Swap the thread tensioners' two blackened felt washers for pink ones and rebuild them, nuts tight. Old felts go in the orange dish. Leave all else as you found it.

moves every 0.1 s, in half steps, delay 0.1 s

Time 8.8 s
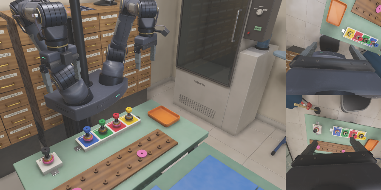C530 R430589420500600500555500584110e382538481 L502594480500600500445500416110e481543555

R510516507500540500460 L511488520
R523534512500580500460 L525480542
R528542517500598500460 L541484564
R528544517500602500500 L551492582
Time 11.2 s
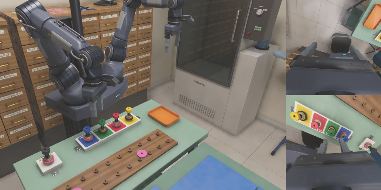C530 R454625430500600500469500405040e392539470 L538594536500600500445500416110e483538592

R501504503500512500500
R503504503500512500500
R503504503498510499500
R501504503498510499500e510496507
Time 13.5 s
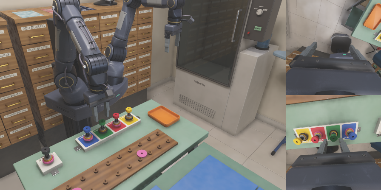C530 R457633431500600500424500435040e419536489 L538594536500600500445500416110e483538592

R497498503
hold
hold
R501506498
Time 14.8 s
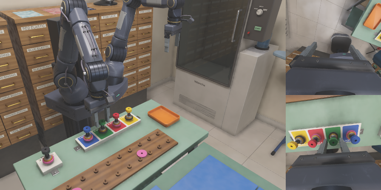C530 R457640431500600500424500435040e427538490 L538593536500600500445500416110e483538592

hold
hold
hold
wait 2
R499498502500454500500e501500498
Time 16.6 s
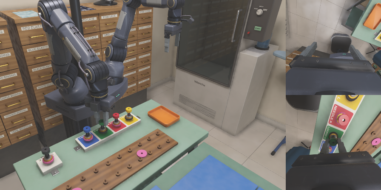C530 R457640431500600499596500473027e409537476 L538593536500600500445500416110e483538592

R498498504499392502500
R498498504501390503500
R498498504501390503500
R498498504499394502500
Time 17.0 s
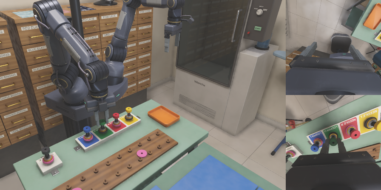C530 R457640431500600499586500552027e406538473 L538593536500600500445500416110e483538592

R498498504499392502500
R498498504499392502500
R497498503499392502500
R497498501499390502500
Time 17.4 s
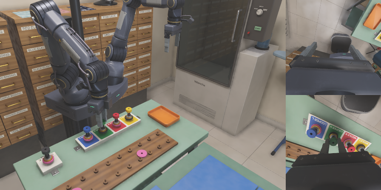C530 R457639431501600500523500597027e404539471 L538593536500600500445500416110e483538592

R497498501499392502500
R497498501499390502500
R497498501499390502500
R497498501500394500500
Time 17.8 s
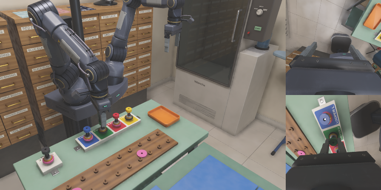C530 R457639431500600500444500583027e403539470 L538593536500600500445500416110e483538592

R497498501500392500500
R497498501500390500500
R497498501500390500500
R499498502500392500500
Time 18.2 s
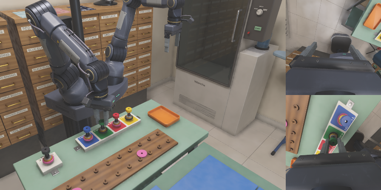C530 R457639431500600500401500516027e401540468 L538594536500600500445500416110e483538592

R499498502500400500500
R499498502500426500500
R499498502500458500500
R499498502500474500500
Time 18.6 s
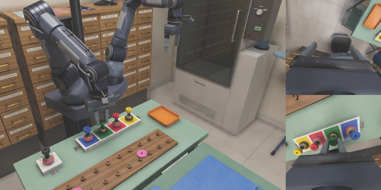C530 R457639431500600500414500449027e400540467 L538593536500600500445500416110e483538592

R499498502500478500500
R499498502500478500500
R499498502500478500500e505498504
R499498502500478500500
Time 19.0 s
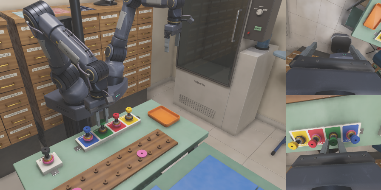C530 R457639431500600500425500434027e400540467 L538593536500600500445500416110e483538592

R499500502500478500500
R499500502500478500500e487508481
R499498502500482500500e480512476
hold
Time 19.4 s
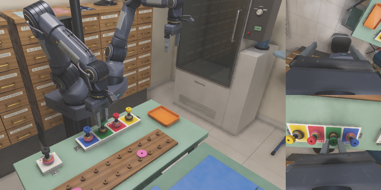C530 R457639431500600500437500422027e399541466 L538593536500600500445500416110e483538592

hold
hold
R499498502500500500510
hold
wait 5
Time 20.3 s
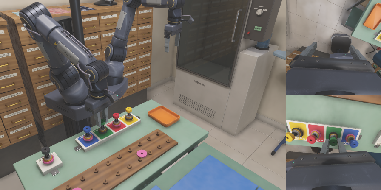C530 R457639431500600500440500420027e398542465 L538593536500600500445500416110e483538592

hold
hold
hold
R500500500498524499500
R500500500498568499500
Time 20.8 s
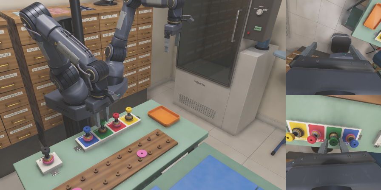C530 R457639431500600500440500420037e398541465 L538594536500600500445500416110e483538592

R497498501500598500500
R499498502500608500500
R499498502500606500500
R499498502500606500500
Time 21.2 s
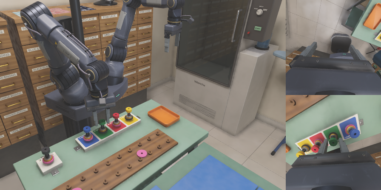C530 R457639431500600500404500471037e399541466 L538593536500600500445500416110e483538592

R499498502500608500500
R497500501500608500500
R497500501498608499500
R499498502498606499500
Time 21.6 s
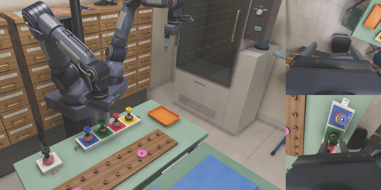C530 R457639431500600500413500550037e400541466 L538594536500600500445500416110e483538592

R499498502500610500500
R499498502501610498500
R499498502501606498500
R497498501500608500500
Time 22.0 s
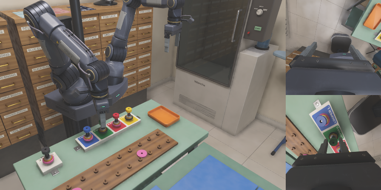C530 R457639431500600500476500597037e401540467 L538594536500600500445500416110e483538592

R499500502500610500500
R499500502500610500500
R497498501500608500500
R497498501500608500500
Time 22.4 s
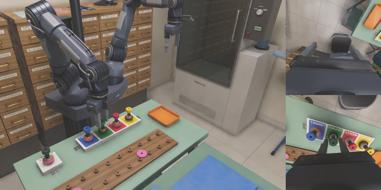C530 R457640431500600500554500584037e402540468 L538594536500600500445500416110e483538592

R499498502500606500500
R499498502498606499500
R499498502498608499500
R499500502501610498500
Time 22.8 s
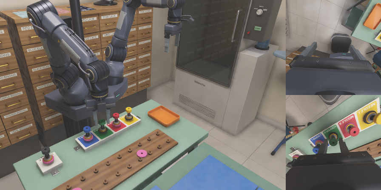C530 R457639431500600500598500520037e403539470 L538594536500600500445500416110e483538592

R499500502501606498500
R497498501500608500500
R497498501500610500500
R499498502500608500500
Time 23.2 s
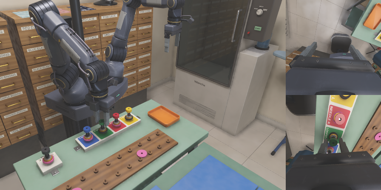C530 R457639431500600500581500442037e404539471 L538594536500600500445500416110e483538592

R499500502500606500500
R499500502498610499500
R499498502498608499500
R497498501500608500500
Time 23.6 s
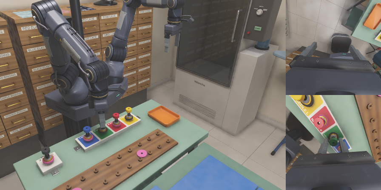C530 R457640431500600500514500401037e406538473 L538594536500600500445500416110e483538592

R498498499500590500500
R499498502500564500500
R498500504500544500500e521496518
R497500501500536500500e545494537
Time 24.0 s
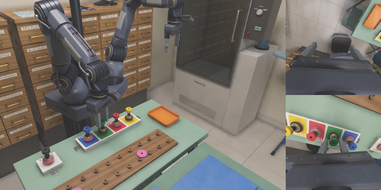C530 R457639431500600500450500414037e407538474 L538594536500600500445500416110e483538592

R499498502500534500500e559494548
R499498502498536499500e563498550
R498498499498528499500e548502539
R498498499
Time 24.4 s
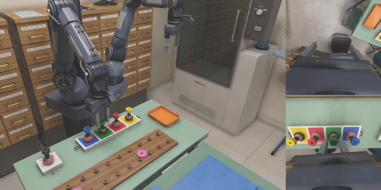C530 R457639431500600500428500431037e418537484 L538593536500600500445500416110e483538592

hold
hold
R497500501500500500463
hold
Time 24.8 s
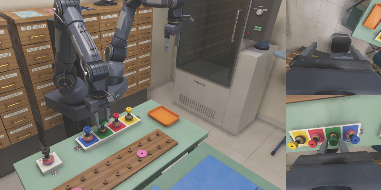C530 R457639431500600500424500435037e421537486 L538593536500600500445500416110e483538592

hold
R499498502
hold
hold
hold
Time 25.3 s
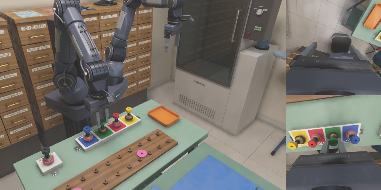C530 R457639431500600500424500435026e421537486 L538593536500600500445500416110e483538592

hold
R499498502500476500500e501500498
R499498502500432500500
R499498502500402500500
R499498502500394500500
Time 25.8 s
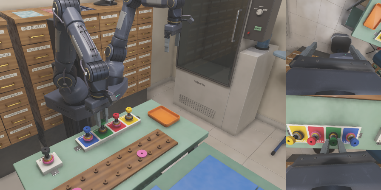C530 R457639431500600499441499419026e420537485 L538593536500600500445500416110e483538592

R499498502500392500500
R499498502500392500500
R499498502500392500500
R499498502500392500500
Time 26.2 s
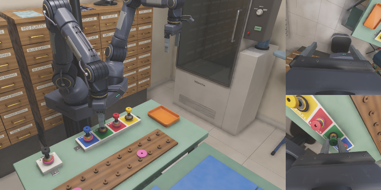C530 R457639431500600499518499402026e413537479 L538594536500600500445500416110e483538592

R499498502500390500500
R499498502499390502500
R499498502499392502500
R499498502501390503500
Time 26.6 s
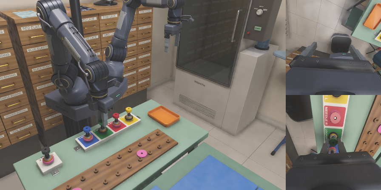C530 R457639431500600499583499445026e409537476 L538593536500600500445500416110e483538592

R499498502501392503500
R499498502500392500500
R499498502500394500500
R499498502499390502500
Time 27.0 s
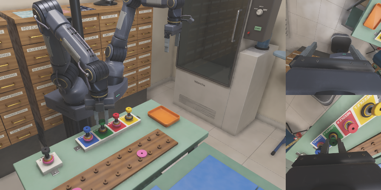C530 R457639431500600500597500522026e406538473 L538593536500600500445500416110e483538592

R499498502499394502500
R499498502499392502500
R499498502499392502500
R499498502499392502500
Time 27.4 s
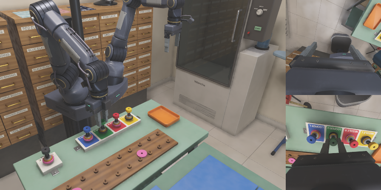C530 R457639431500600500550500586026e404539471 L538593536500600500445500416110e483538592

R499498502499392502500
R499498502499390502500
R499498502500392500500
R499498502500392500500
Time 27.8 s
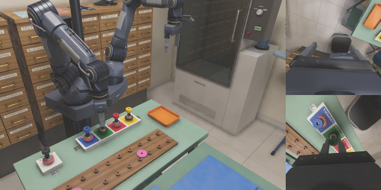C530 R457639431500600500472500596026e403539470 L538593536500600500445500416110e483538592

R499498502500392500500
R499498502500392500500
R499498502500392500500
R499498502500392500500
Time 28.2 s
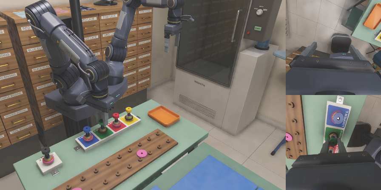C530 R457639431500600500411500546026e401540468 L538593536500600500445500416110e483538592

R499498502500392500500
R499498502500392500500
R499498502500408500500
R499498502500444500500e504500502
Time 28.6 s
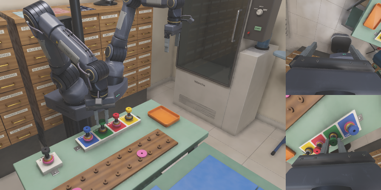C530 R457639431500600500406500466026e400540467 L538593536500600500445500416110e483538592

R499498502500466500500
R499498502500472500500
R499498502500474500500
R499498502500472500500
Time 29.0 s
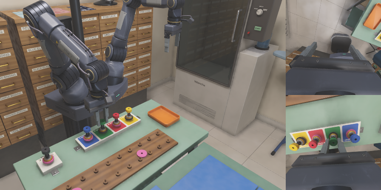C530 R457639431500600500422500437026e400540467 L538593536500600500445500416110e483538592

R499498502500472500500
R499498502500474500500e490506487
R499498502500480500500e485510480
hold
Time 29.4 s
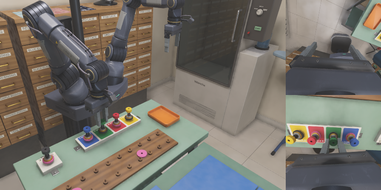C530 R457639431500600500437500423026e399541466 L538593536500600500445500416110e483538592

hold
hold
R499498502500500500511
hold
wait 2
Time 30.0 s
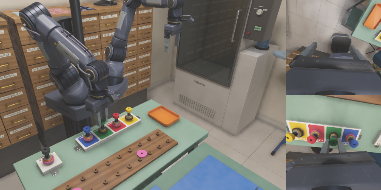C530 R457639431500600500440500420026e398542465 L538593536500600500445500416110e483538592

hold
hold
R497500501500524500500
R497500501500568500500
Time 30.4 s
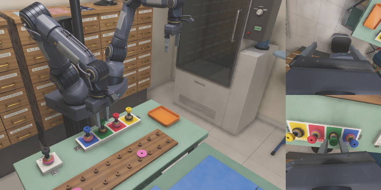C530 R457639431500600500440500420037e398542465 L538594536500600500445500416110e483538592

R499498502500598500500
R501498503500608500500
R499498502500608500500
R497498501498608499500
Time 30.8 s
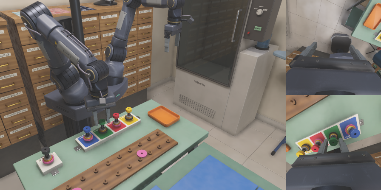C530 R457639431500600500404500471037e399541466 L538594536500600500445500416110e483538592

R499498502498608499500
R499498502500610500500
R499500502500610500500
R497500501500608500500
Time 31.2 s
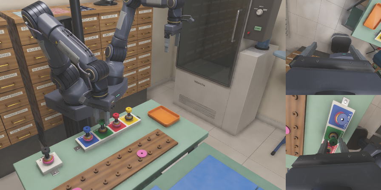C530 R457639431500600500413500550037e399541467 L538593536500600500445500416110e483538592

R497498501500608500500
R499498502500608500500
R499498502500608500500
R499498502501608498500
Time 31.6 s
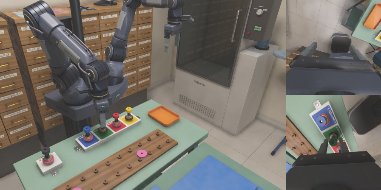C530 R457639431500600500476500597037e400540468 L538593536500600500445500416110e483538592

R497498501501610498500
R497500501500608500500
R499500502500608500500
R499498502500608500500
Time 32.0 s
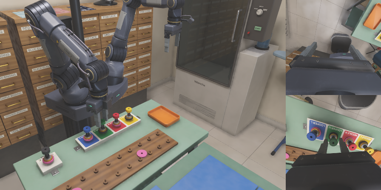C530 R457639431500600500554500584037e401540469 L538593536500600500445500416110e483538592

R499498502500608500500
R500498500498608499500
R500498500498608499500
R497498501500610500500
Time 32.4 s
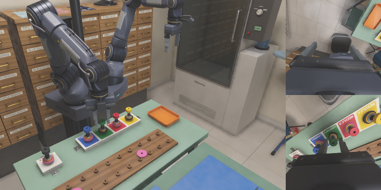C530 R457639431500600500598500519037e402539470 L538594536500600500445500416110e483538592

R499500502500610500500
R499500502501606498500
R497498501501608498500
R497498501500610500500
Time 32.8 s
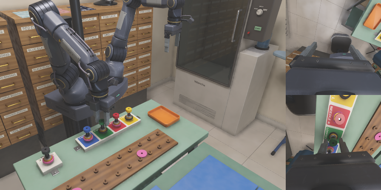C530 R457639431500600500582500442037e404539471 L538594536500600500445500416110e483538592

R499498502500608500500
R499500502498608499500
R499500502498608499500
R499498502500608500500
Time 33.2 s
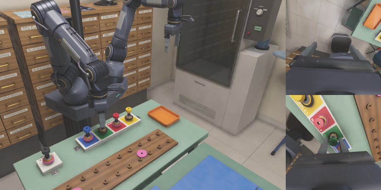C530 R457639431500600500513500401037e405538472 L538594536500600500445500416110e483538592

R497498501500592500500
R497498501500564500500
R499500502500542500500e524496520
R499500502500536500500e548492539
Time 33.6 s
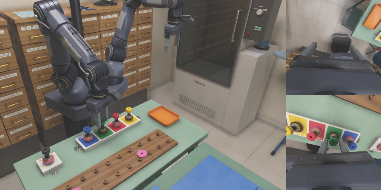C530 R457639431500600500450500414037e407538474 L538594536500600500445500416110e483538592

R499498502500536500500e560494551
R499498502500536500500e564498553
R498498499498528499500e552502541
hold
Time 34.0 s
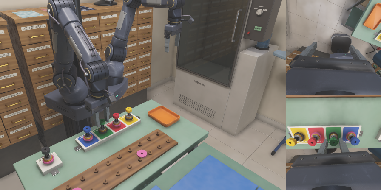C530 R457639431500600500428500431037e419537484 L538594536500600500445500416110e483538592

R497498501500502500500
hold
R497500501500500500463
R497500501
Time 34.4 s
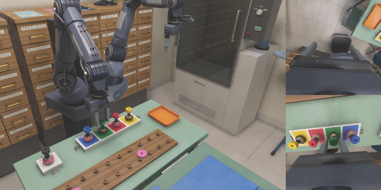C530 R457639431500600500424500435037e421537486 L538593536500600500445500416110e483538592

hold
hold
hold
hold
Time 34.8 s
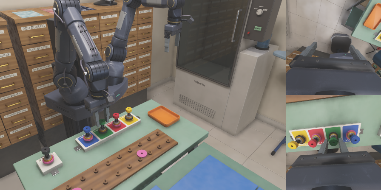C530 R457639431500600500424500435028e421537486 L538594536500600500445500416110e483538592

hold
hold
R499498502500476500500e501500498
R499498502500432500500
R499498502500402500500
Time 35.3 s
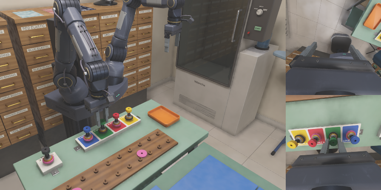C530 R457639431500600500429500430027e421537486 L538593536500600500445500416110e483538592

R499498502500394500500
R499498502500390500500
R499498502500390500500
R499498502500390500500
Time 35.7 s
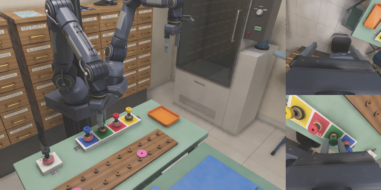C530 R457639431500600500497500400027e414537481 L538594536500600500445500416110e483538592

R499498502500390500500
R499498502500392500500
R499498502500392500500
R499498502499392502500
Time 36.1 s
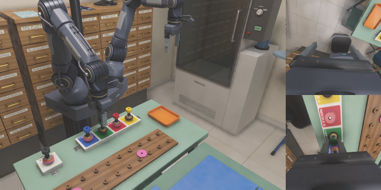C530 R457639431500600500571500430027e409537476 L538594536500600500445500416110e483538592

R499498502499392502500
R499498502500392500500
R498498504500392500500
R498498504499392502500
